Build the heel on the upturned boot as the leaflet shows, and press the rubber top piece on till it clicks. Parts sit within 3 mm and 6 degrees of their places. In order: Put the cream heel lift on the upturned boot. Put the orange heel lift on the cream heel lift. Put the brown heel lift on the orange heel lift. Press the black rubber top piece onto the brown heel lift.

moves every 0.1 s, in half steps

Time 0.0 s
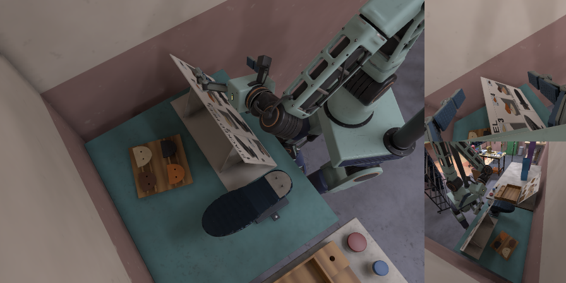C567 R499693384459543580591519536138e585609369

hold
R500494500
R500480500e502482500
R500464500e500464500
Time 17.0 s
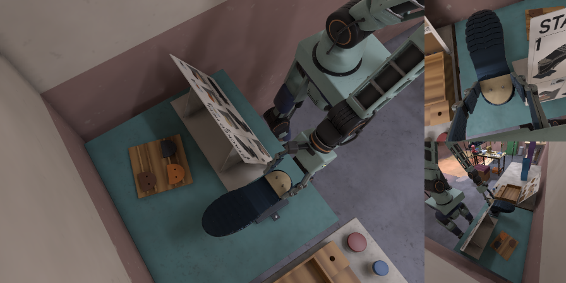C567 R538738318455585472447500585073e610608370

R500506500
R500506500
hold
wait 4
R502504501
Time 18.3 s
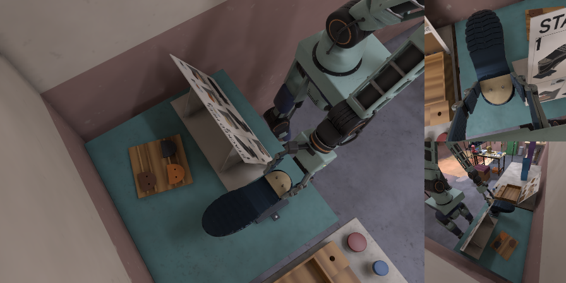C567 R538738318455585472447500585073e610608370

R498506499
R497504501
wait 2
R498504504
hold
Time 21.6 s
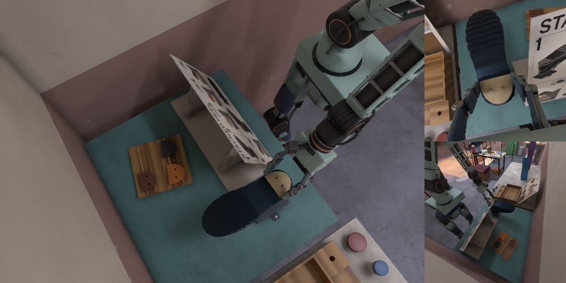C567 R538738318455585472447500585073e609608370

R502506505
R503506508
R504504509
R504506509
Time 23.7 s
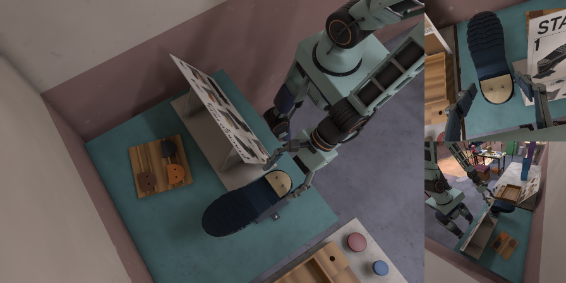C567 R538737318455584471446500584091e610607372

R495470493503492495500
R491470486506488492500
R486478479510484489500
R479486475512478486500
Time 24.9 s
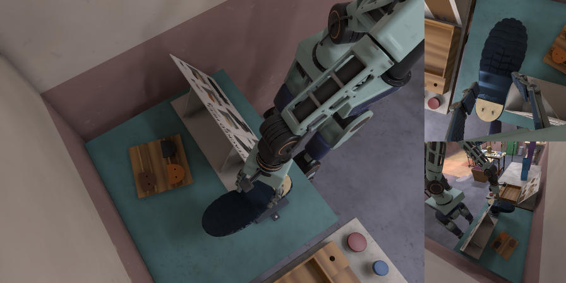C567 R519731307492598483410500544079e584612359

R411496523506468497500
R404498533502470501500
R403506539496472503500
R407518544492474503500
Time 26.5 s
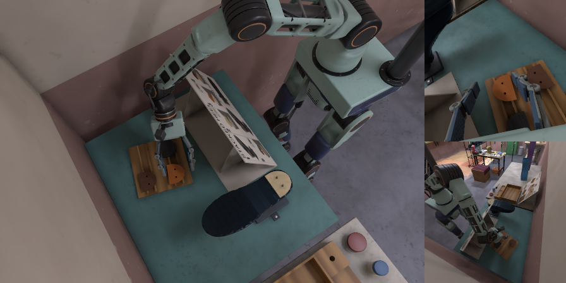C567 R462766338512579440402500481079e510645384

R482510522
R490506511
R495502504
hold
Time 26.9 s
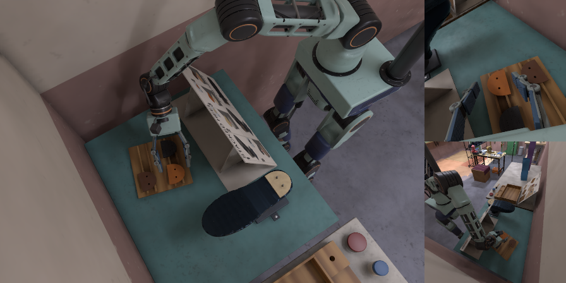C567 R458769342513576436402500481079e507649387

hold
hold
R502508492500500500497
R503518486
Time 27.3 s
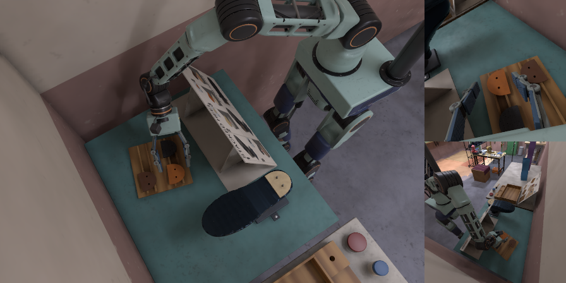C567 R458769342513576436402500481077e507649387

R503528486
R501532489499500502500
R499526493
R499518497
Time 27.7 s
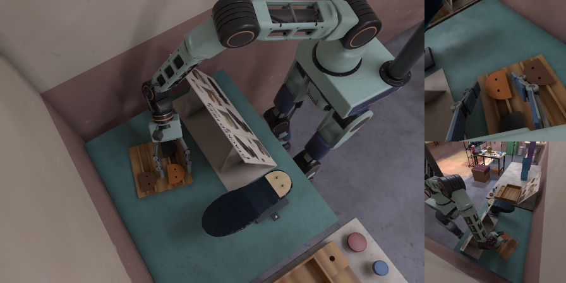C567 R458775339512576436402500481076e506653386

hold
hold
hold
R501500498500500500460
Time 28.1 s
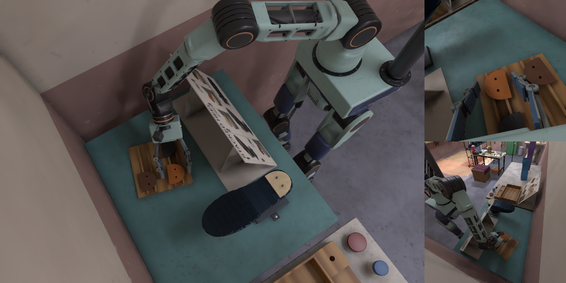C567 R459776339512576436402500481076e506654386

R501500498500500500460
R500500500500500500460
R500500500500500500460
R500500500500500500460
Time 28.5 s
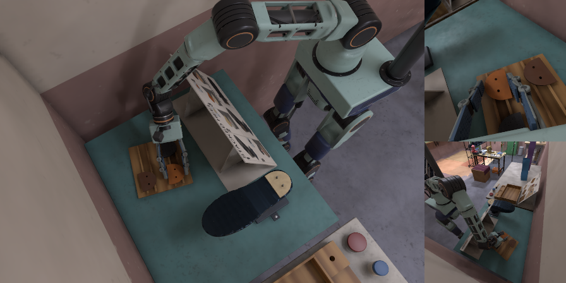C567 R459776339512576436402500481056e506654386

R500500500500500500490
R500496500500500500490
R500490500500500500490
R500482500
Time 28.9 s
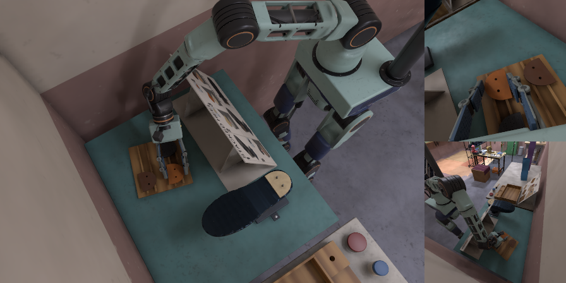C567 R459775339512576436402500481055e506653386

R500476500
R500476500
R500482500
R500490500
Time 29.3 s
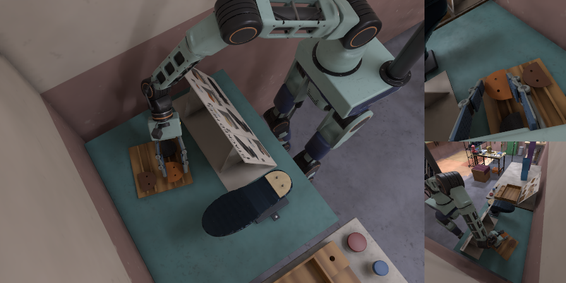C567 R459770339512576436402499481055e507650386

R502496501
hold
hold
hold
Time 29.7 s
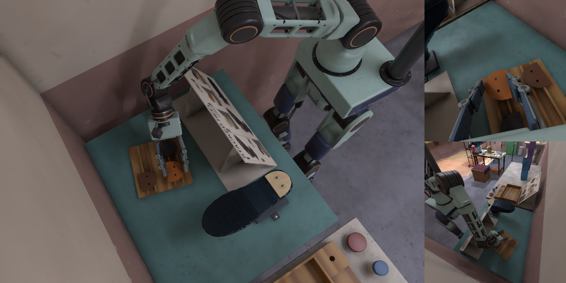C567 R459770339512576436402500481055e508649386

R500488500
R504472497
R512456490500498500500
R524444481501496498500
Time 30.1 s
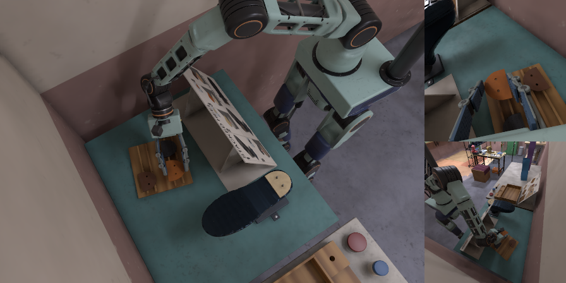C567 R460763338513576436402499480055e510645385

R542436468501494498500
R555430456500492500500
R563430449500490500500
R563432445501488498500
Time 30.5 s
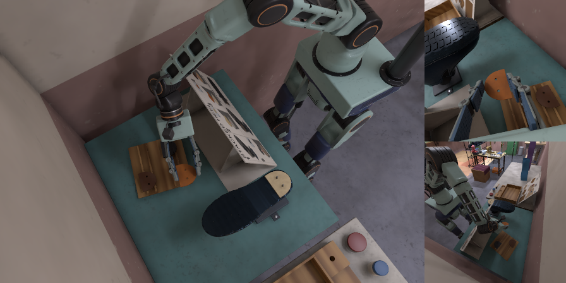C567 R472748328516576437403499475055e520632382

R562430442499488497500
R560426441498488499500
R558426445498490499500
R560426446501490498500
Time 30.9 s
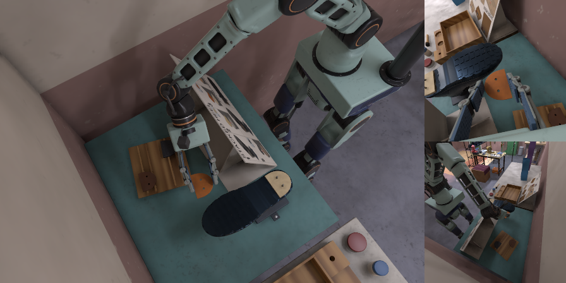C567 R485732316521576438406500467055e532621379

R568430452501490498500
R575434456500490500500
R587448464498490499500
R598460473498488499500
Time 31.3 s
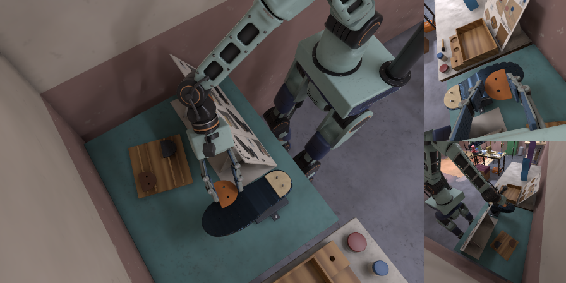C567 R503719307525576440408500460055e545611380

R604478483499488497500
R608494492501490498500
R607512498500490500500
R605524503500488500500
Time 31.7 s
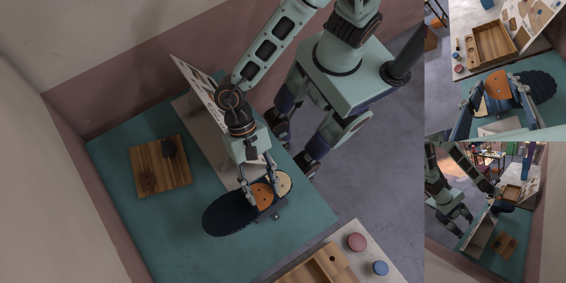C567 R527719306530576442412499453055e556605383

R596534506501488498500
R586540509501490498500e515498492
R568542509501492498500e507502486
R550540508500494500500
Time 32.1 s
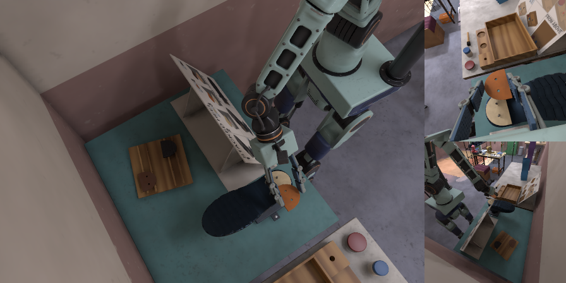C567 R544728307534576445415500448055e559604382

R528530506
R514520503
R504510500
R500504500
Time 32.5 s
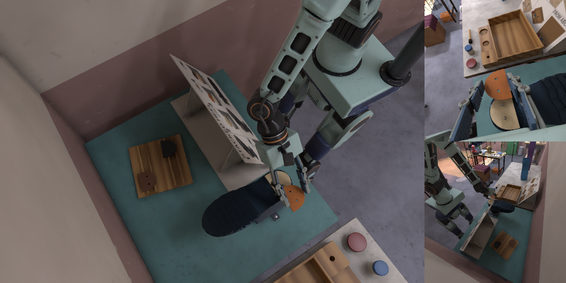C567 R547732308535576445415500447055e558605381

hold
hold
R495500509
R488500519
R481500531
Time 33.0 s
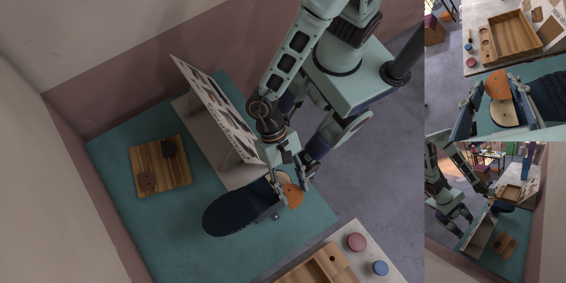C567 R546732309534576445415500447055e558605381

R477500540
R477502540
R480502534
R484502526
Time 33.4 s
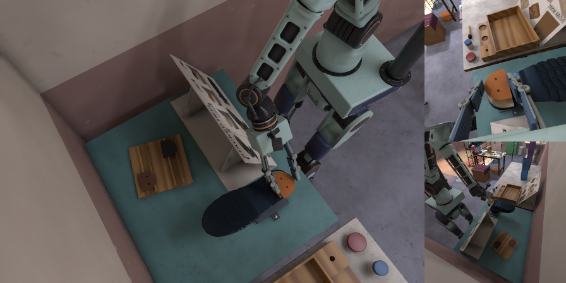C567 R541732317534576445415500447055e556605384

R492502516500500500500
R496502507
hold
hold
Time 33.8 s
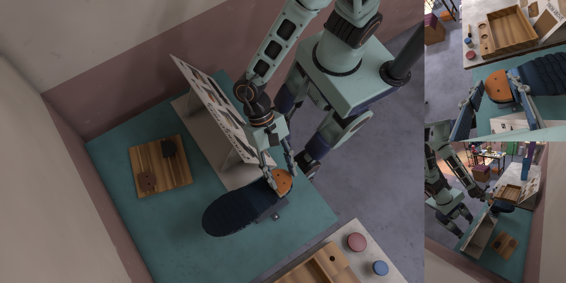C567 R539732320535576445415500447055e555605385

R500500500
hold
R500504500
R500508500
R500510500
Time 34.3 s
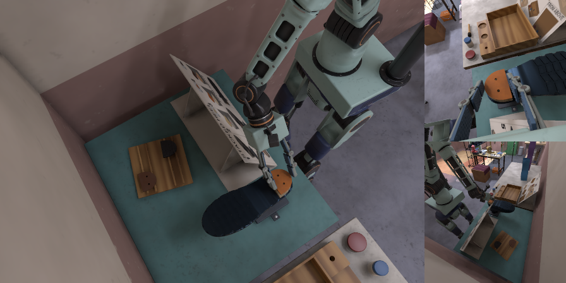C567 R539733320535576445415500447055e554605384

R500510500
R500510500
R500510500
R500512500
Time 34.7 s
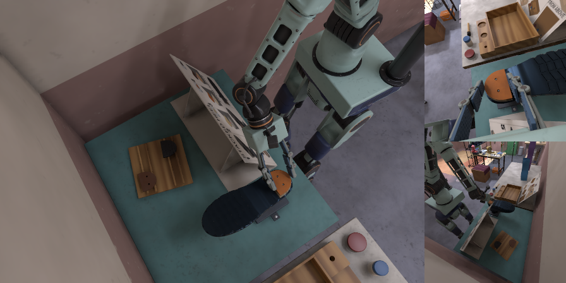C567 R539735320535576445415500447055e553606383

R500510500
R502506501
hold
hold
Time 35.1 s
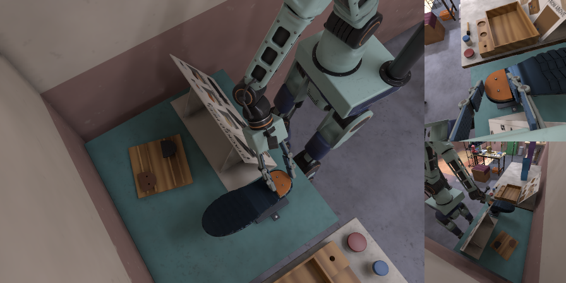C567 R539737320534576444415500447055e552607382

R500500500500500500510
hold
hold
hold
R500498500
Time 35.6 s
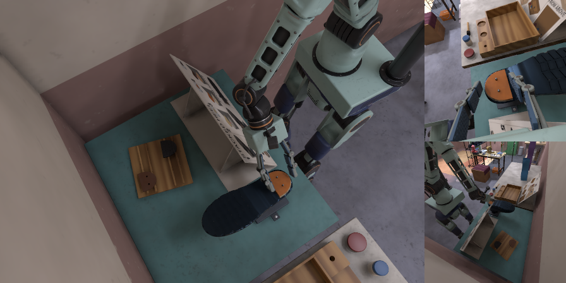C567 R539737320534576444415500447066e552607382

R500488500500502500500
R496474498
R489462492502506501500
R478454486502512501500
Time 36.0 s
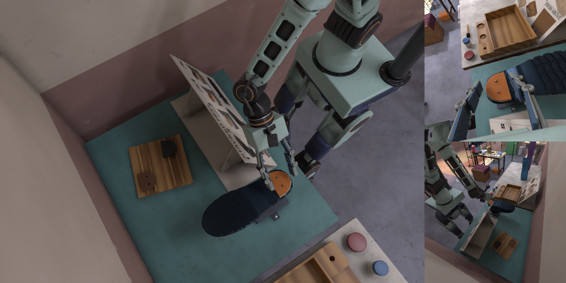C567 R538732319533576444414500449066e556604385

R465458477504520502500
R452464470504526502500
R441474467505532503500
R434484467504536505500
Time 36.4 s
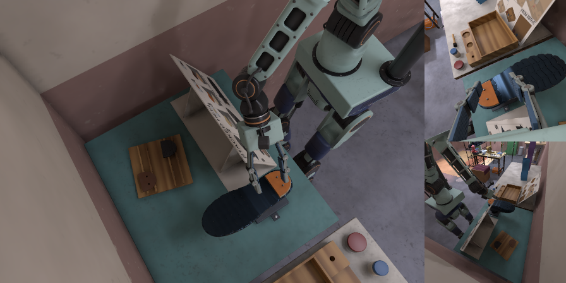C567 R530724314523578442407500463066e561602388

R430492470504536505500
R427496475505536503523
R426498481505538503500
R424500489504538502500
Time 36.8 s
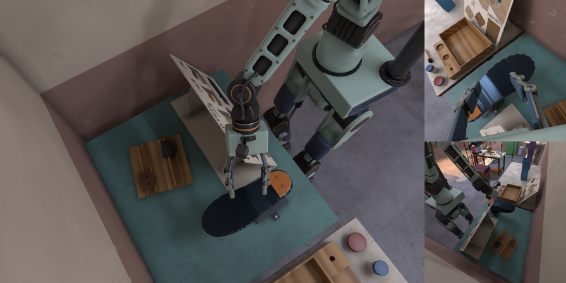C567 R512723308503581442400499493077e560603385

R423504496504538502500
R420508501504538502500
R421514508503538504500
R421518513501538503500
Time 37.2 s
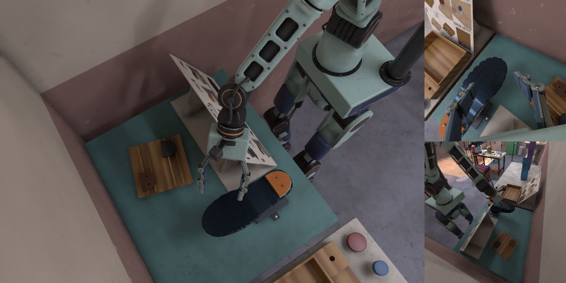C567 R495724308486582445402498521089e558605381

R419522516501538503500
R420528519502538501500
R425534522502536501500e478524468
R427540523501538503500
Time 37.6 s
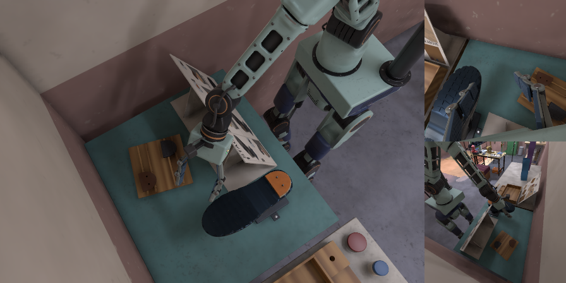C567 R480729312473583451410497544089e552609376

R429544523500538504500
R432548525500538504500
R437548525501538503500
R439550526501538503500
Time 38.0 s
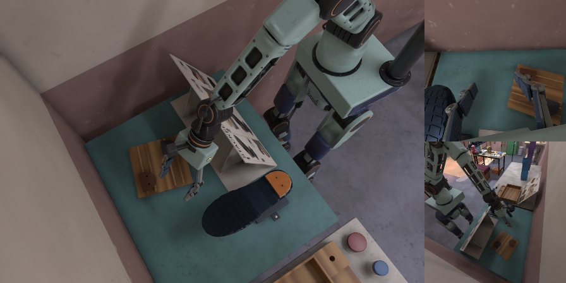C567 R464741318458583463429496571089e545616370

R441550526500536504500
R444550529500538504500
R444550529500538504500
R443552531500536504500
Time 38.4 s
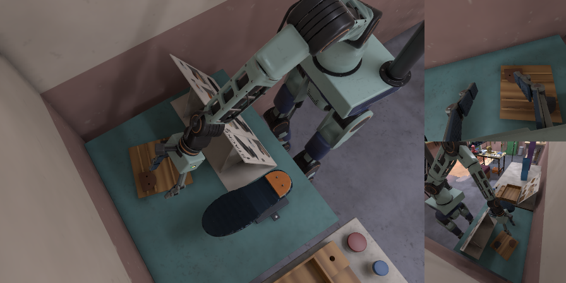C567 R451752324448582476452495587089e542627358

R443556531500532504500
R447554531500526504500
R456546527501518503500
R467534519501510503500
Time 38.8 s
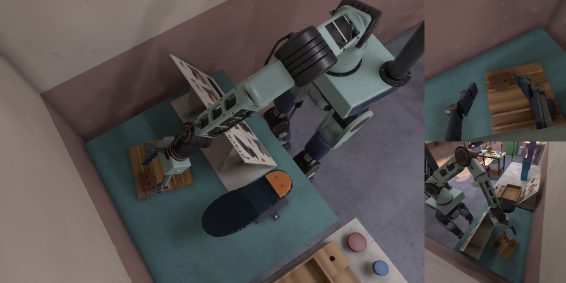C567 R440764331442581487470494595089e537640351

R480520512
R491512504
hold
R499502502
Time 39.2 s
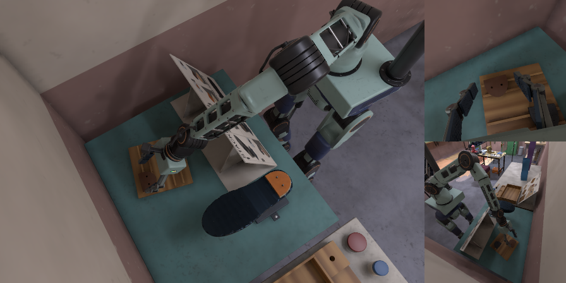C567 R438767332441580488472493596089e536644349

hold
hold
R494512499499498497500
R488522496498496495500
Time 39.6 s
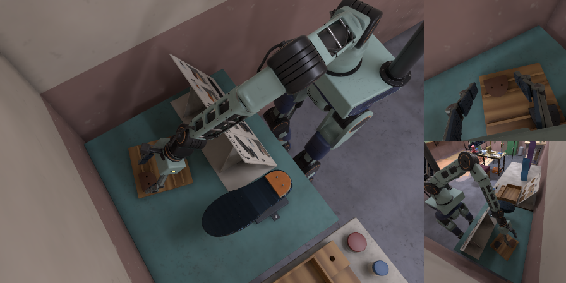C567 R437769332443581488471494595089e534645350

R486532497497496492500
R488534496497494492500
R492528498
R496518498
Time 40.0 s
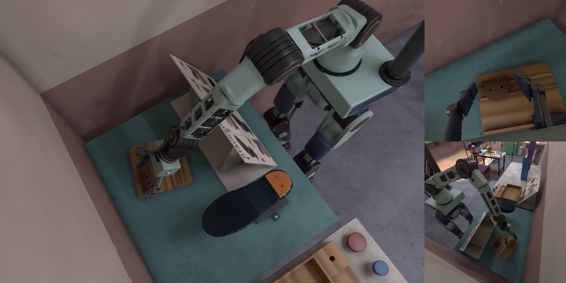C567 R435775332446583485468496595089e525648357

R501510498
hold
hold
R500498500500500500460
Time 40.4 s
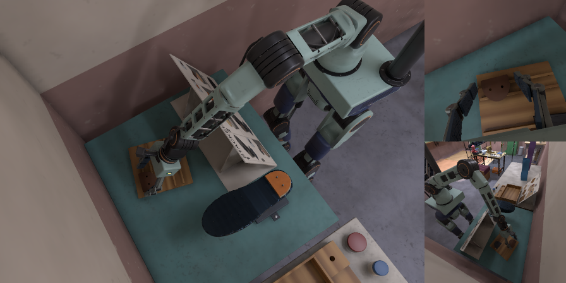C567 R435776332446583485468496595089e525649356

R500498500500500500460
R500500500500500500460
R500500500500500500460
R500500500500500500460
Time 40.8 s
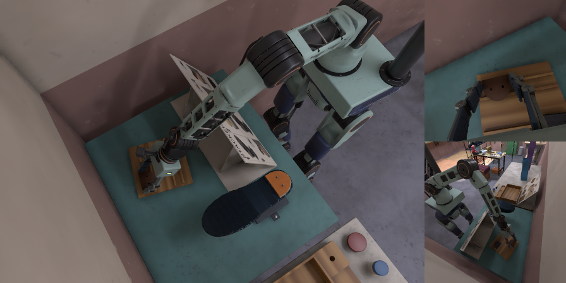C567 R435776332446583485468496595065e525649356

R500500500500500500490
R500500500500500500490
R500494500500500500490
R500488500
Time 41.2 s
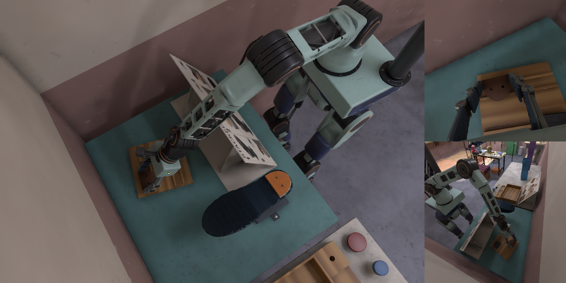C567 R435776332446583485468496595064e525648357

R500478500
R500476500
R500478500
R500486500
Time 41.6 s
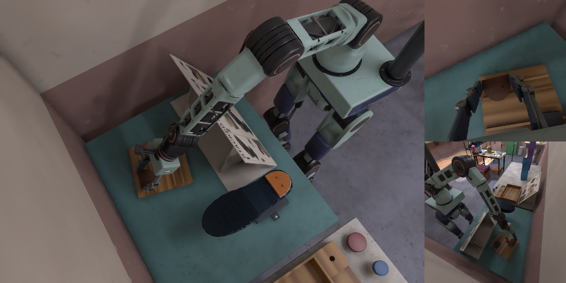C567 R435771332446583485468496595064e525644360

R500492500
hold
hold
hold
R503488499
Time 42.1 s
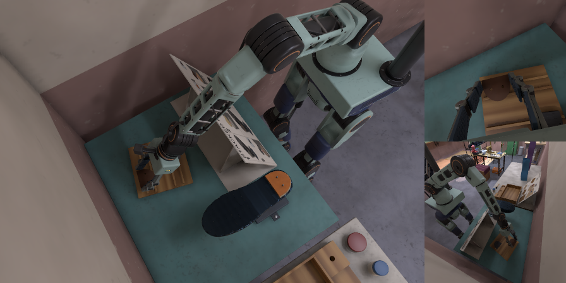C567 R435770332446583485468496595064e524643361

R505474498
R517458493501498498500
R531448489
R551440481499496497500
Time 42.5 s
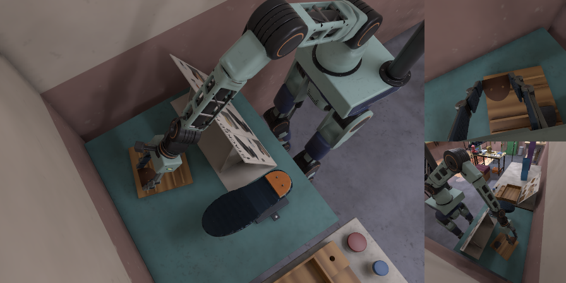C567 R437763331447583485467496594064e526635367

R573440473499496497500
R584442470500494496500
R589446468500494496500
R589444472500494496500
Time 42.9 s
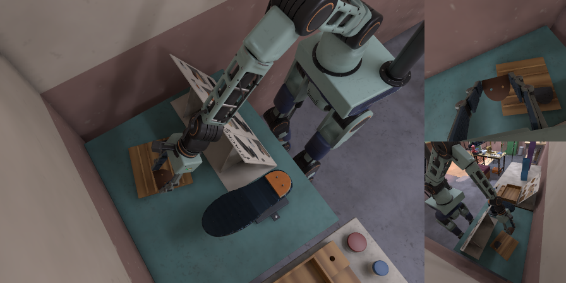C567 R455748324449584482463498593064e537622370

R591442473500494496500
R589442472503494495500
R588442470503494495500
R588448463500494496500
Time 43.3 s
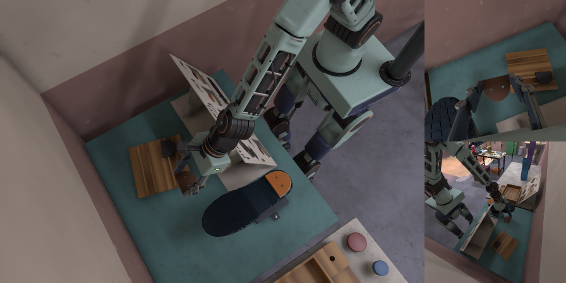C567 R472737319452585480459498591064e548611377

R589456456500494496500
R591464451502494496500
R591470448502494496500
R594476450500494496500
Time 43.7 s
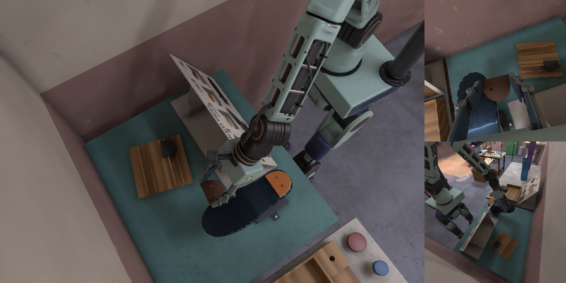C567 R494727308455587478454498589064e557606380

R598482456500494496500
R596490472500494496500
R594498489500494496500
R588508513500492496500
